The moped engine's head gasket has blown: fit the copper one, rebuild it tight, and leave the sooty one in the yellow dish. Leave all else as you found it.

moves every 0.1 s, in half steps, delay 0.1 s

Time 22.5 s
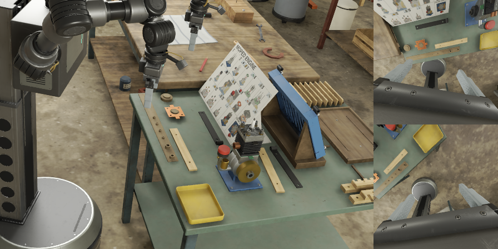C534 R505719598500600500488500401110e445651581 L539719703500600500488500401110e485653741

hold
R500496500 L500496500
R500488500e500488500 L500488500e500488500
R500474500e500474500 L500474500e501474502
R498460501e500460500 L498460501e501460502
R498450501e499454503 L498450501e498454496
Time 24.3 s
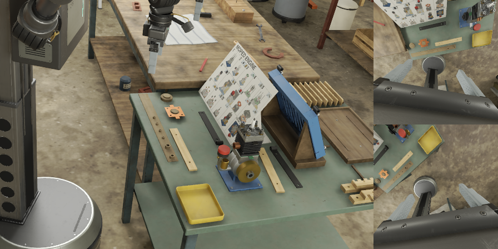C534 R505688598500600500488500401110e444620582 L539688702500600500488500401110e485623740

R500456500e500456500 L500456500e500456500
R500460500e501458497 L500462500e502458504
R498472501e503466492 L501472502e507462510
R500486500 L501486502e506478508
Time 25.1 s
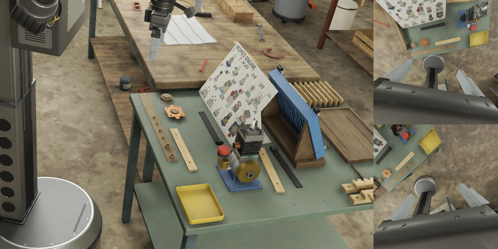C534 R505678598500600500488500401110e445610580 L539678703500600500488500401110e486612741

hold
B500500498
B500500491
B500500478
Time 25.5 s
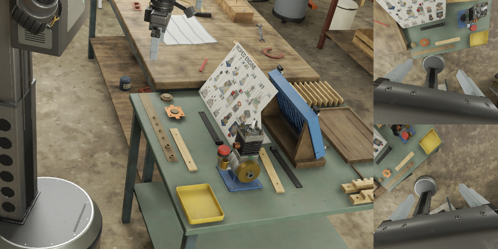C534 R505677598500600500488500401110e444610580 L539677702500600500488500401110e486612741

B500500465
R496500493 L496498493 B500500452
L495498491 B500500443
B500500435
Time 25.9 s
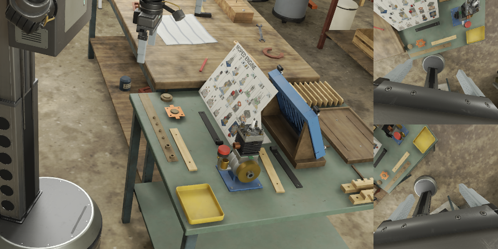C534 R495677589500600500479500402110e433609577 L539678690500600500479500402110e489612733

B500500429
R496498502 B500500424
B500500422
L498498501 B500500422
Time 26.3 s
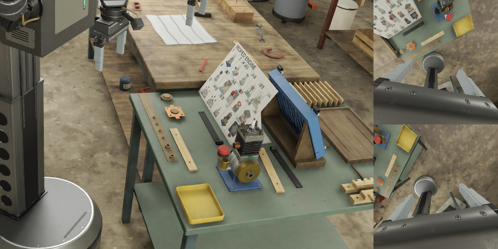C534 R470678570500600500459500409110e407610572 L533678660500600500459500409110e494612713

B500500424
B500500430
B500500436
B500500445
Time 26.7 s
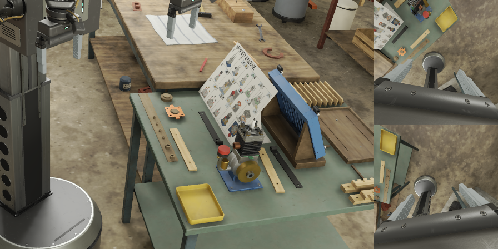C534 R439677557500600500440500420110e378610572 L521677630500600500440500420110e494612691

R505498504 B500500456
L505500504 B500500468
R505500502 B500500481
R505500502 B502500493
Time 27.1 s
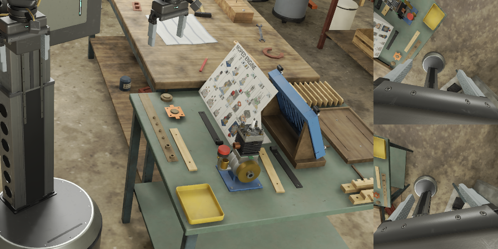C534 R419677553500600500430500429110e361609576 L510677614500600500430500429110e492612678

L505500504 B510500499
B523500501
B538500500
B549500500
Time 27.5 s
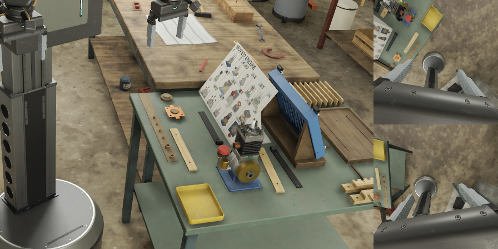C534 R420677551501600500429500430110e363609574 L511676611501600499429500430110e495612674

B556500500
L506506490 B559500500
R502500499 B556500500
B548500500
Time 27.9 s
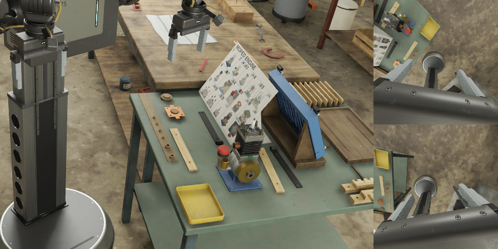C534 R437678533500600500429500430110e379610557 L529678593500600500429500430110e511612658

B538500500
B524500500
hold
hold
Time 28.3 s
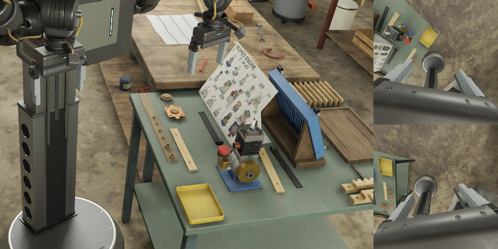C534 R449678521500600500429500430110e391609546 L541678581500600500429500430110e523612646

hold
hold
hold
hold
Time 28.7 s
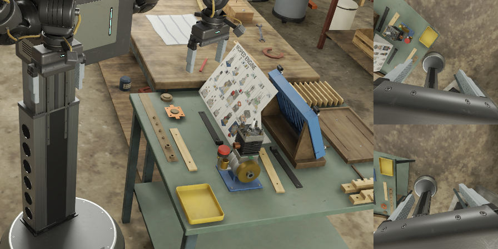C534 R448677522500600500429500430110e391609546 L540677583500600500429500430110e523612645

hold
hold
hold
hold
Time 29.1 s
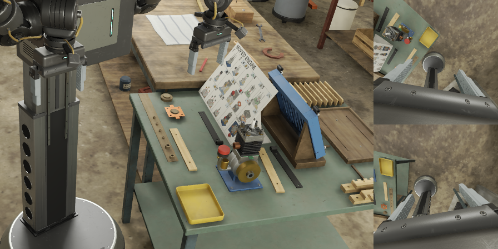C534 R449678521500600500429500430110e391609545 L541678581500600500429500430110e523612645

hold
L507508505500516500460
L517518512500536500500
L528530524500564500500
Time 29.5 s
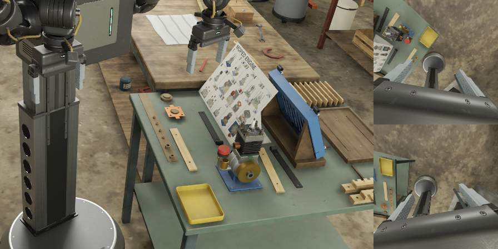C534 R448677522500600500429500430110e391609546 L541678582500600500426500432110e523612646

L536538536500588500500
L542546544500608500500e554504540
L543548545500616500500e562516538
L545552544500618500500e566524536
